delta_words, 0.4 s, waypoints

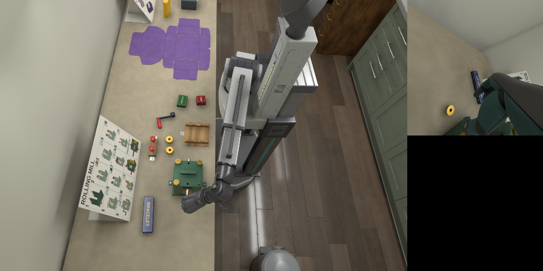R 14 1263 312, -22 92 32, -82 0 -57, 28, tips 15 14 122, 16 78 123, 6 36 87, -8 31 78, -18 32 70. Base. Camera 1370, 6 88 47, 100 -6 0

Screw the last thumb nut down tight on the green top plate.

R left 2 down 51 away 4 tipaway 6 cw 2 tipleft 4 close 3t500502500i499500500m500500500r500501500l500500500
